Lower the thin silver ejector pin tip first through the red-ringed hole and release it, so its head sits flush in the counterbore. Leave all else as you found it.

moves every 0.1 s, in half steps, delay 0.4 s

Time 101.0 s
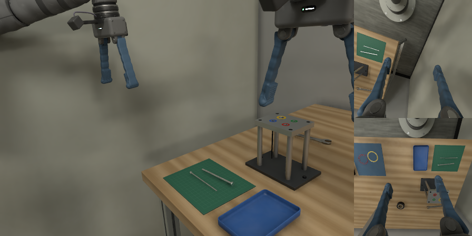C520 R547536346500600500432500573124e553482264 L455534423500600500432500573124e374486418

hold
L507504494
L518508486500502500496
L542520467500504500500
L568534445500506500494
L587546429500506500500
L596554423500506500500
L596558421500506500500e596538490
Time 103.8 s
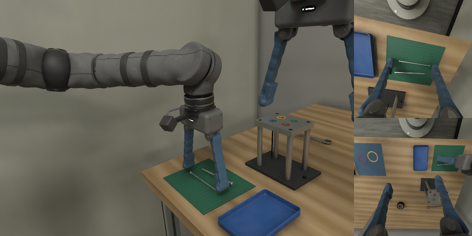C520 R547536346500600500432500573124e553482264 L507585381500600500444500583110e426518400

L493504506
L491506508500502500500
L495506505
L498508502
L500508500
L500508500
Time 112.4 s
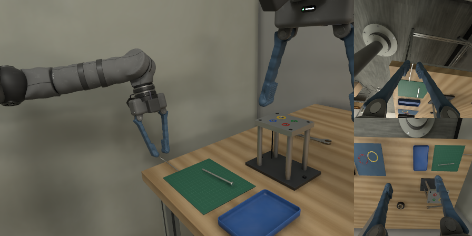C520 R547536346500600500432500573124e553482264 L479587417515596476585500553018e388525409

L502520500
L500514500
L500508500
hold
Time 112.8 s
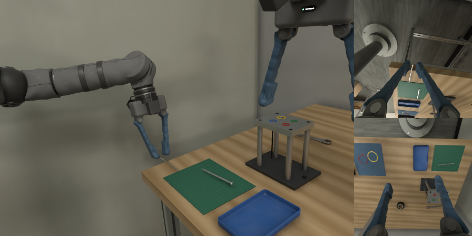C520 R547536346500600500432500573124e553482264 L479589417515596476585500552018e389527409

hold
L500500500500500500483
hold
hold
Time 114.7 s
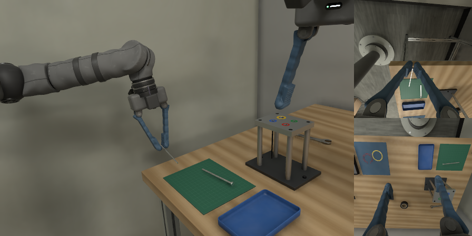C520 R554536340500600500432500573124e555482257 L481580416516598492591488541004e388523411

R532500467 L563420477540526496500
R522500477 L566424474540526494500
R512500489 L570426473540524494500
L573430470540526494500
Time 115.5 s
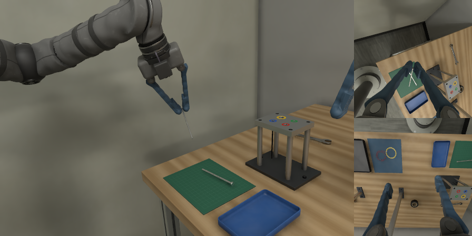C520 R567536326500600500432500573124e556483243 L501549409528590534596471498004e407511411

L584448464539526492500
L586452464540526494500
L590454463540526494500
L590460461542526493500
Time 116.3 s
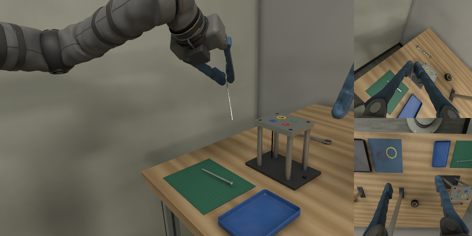C520 R567536326500600500432500573124e556483244 L527531398547566559587475458004e428507403

L578508463539528492500
L561520471540528494500
L537524482534524495500
L519524492525518495500
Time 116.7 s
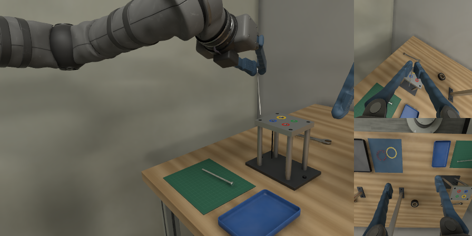C520 R567536326500600500432500573124e556483244 L546526390561546565577485438004e440505395

L508516498516510497500
L502510502
L500504500502502500500
hold
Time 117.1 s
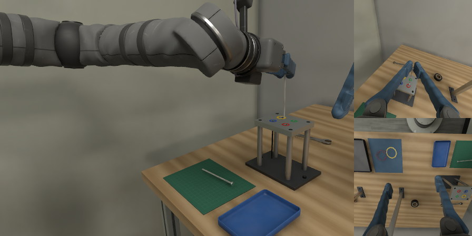C520 R567536326500600500432500573124e556483244 L556528385572529563567498426004e442505393

hold
hold
hold
L500504502
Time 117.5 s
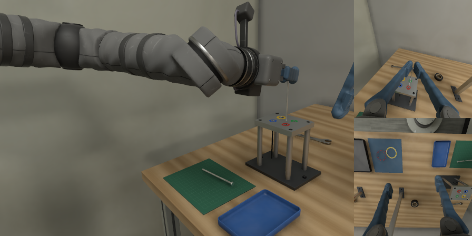C520 R567536326500600500432500573124e556483244 L556530385574525562564501423004e441505394

L500506502500500502500
L500510502
L500510500
L500512500
L500510500
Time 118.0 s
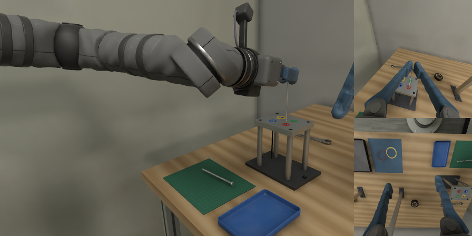C520 R567536326500600500432500573124e556483244 L556530385574526562564501423004e441505394

L500508500
L500506500
hold
L500504500
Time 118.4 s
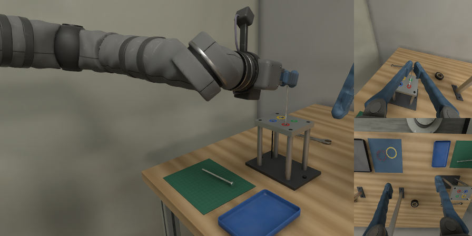C520 R567536326500600500432500573124e556483244 L556532385574526562564501423004e441506394

hold
L500500500
hold
hold
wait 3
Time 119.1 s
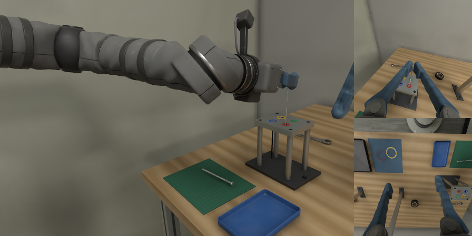C520 R567536326500600500432500573124e556483244 L556533385574526562564501423004e441506393

hold
hold
L500498500
hold
hold
L502500500
hold
L502502500
L500504500
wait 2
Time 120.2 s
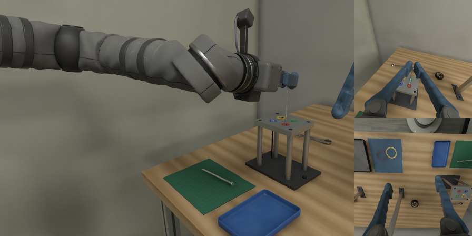C520 R567536326500600500432500573124e556483244 L556533385574526562564501423004e441506393

L500502500
L500506500
hold
L500504500
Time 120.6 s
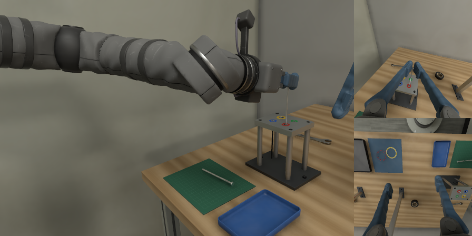C520 R567536326500600500432500573124e556483244 L556533385574526562564501423004e441506393

hold
hold
L500506500
L500514500
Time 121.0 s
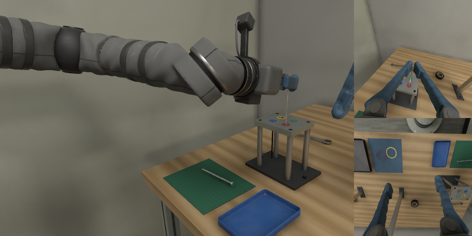C520 R567536326500600500432500573124e556483244 L556534385574526562564501423004e441507393

L500528500
L500540500
L500550500
L500554500
L500552500
L500550500
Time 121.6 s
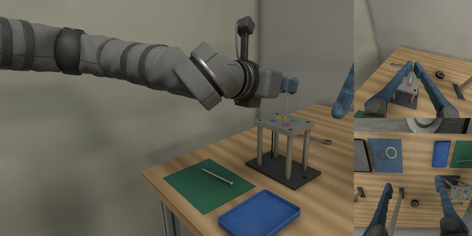C520 R567536326500600500432500573124e556483244 L556536385574526562564501423004e441508393

L500546500
L500538500
L500528498
L500518498500500500511
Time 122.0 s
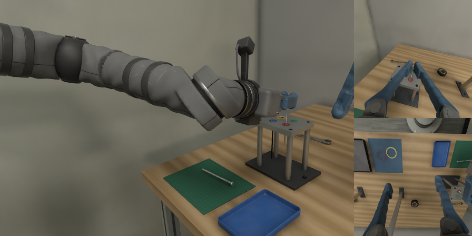C520 R567536326500600500432500573124e556483244 L556545385574526562564501423004e441512391

L500508500
L500504500
hold
hold
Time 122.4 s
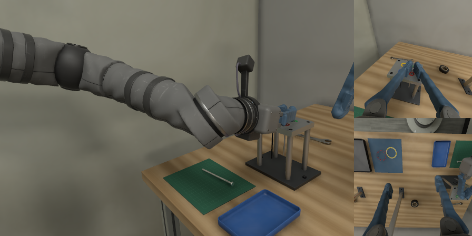C520 R567536326500600500432500573124e556483244 L556552385574526562564501423004e441516390

hold
hold
hold
L498486500500500500506
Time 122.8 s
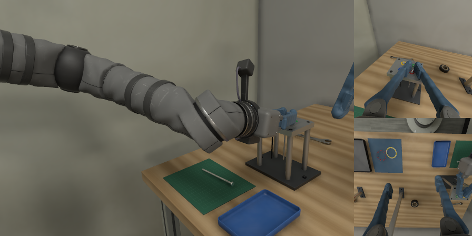C520 R567536326500600500432500573124e556483244 L556553385574526562564501423017e441516390

L492468500500500500523e496482511
L471440498e483472528
L448420497500500500511
L423416494
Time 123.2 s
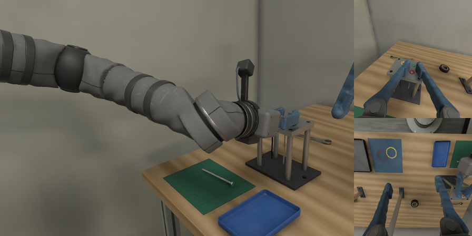C520 R567536326500600500432500573124e556483244 L556553385574526562564501423022e441516390

L411422494
L421444494
L440464496
L467484499
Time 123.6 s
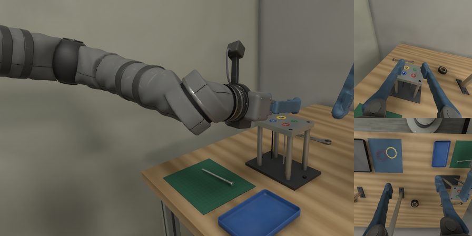C520 R567536326500600500432500573124e556483244 L549541384574526562564501423050e436512396

hold
hold
hold
hold
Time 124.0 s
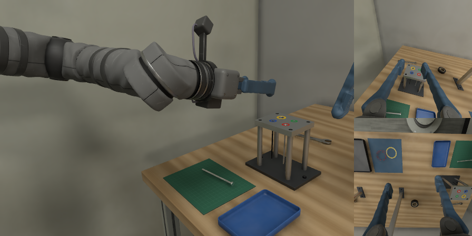C520 R567536326500600500432500573124e556483244 L537533383574526562564501423050e429511401

hold
hold
hold
hold
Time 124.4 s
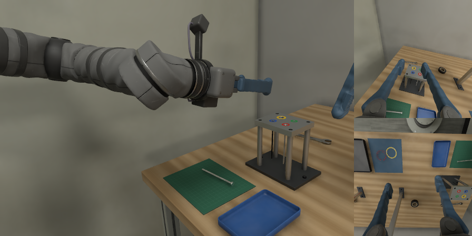C520 R567536326500600500432500573124e556483244 L537533383574526562564501423050e429512401

hold
hold
hold
hold
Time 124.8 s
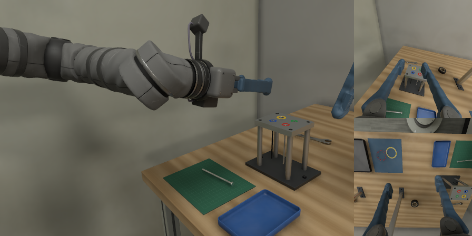C520 R567536326500600500432500573124e556483244 L537533383574526562564501423050e429512401

done
